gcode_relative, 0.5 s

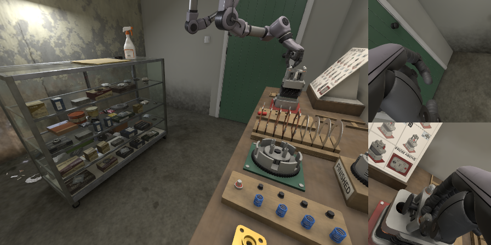R 403 -321 1034, 0 0 -100, 50 -87 0, 7, tips 13 34 124, 21 58 126, 5 55 125, -12 43 56, -28 40 51. L 430 315 1196, 0 0 -100, -100 0 0, 13, tips 15 -27 109, 23 -66 110, 5 -43 74, -11 -40 66, -27 -37 59. Base. Camera -475 -995 1143, 30 84 -46, 94 -33 1

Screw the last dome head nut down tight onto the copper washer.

T1 G91 G1 X0.2 Y0.7 Z0.2 A-0.1 B0.2 C11.1 S16.1
T1 M100 (thumb) -0.5 -9.4 1.1
T1 M100 (index) 0.7 7.8 0.7
T1 M100 (middle) 0.0 8.0 0.9
T1 M100 (ring) 0.0 -1.6 1.5
T1 M100 (little) -0.2 -1.1 1.6
T2 G91 G1 X0.0 Y0.0 Z0.0 A0.0 B0.0 C0.0 S13.2
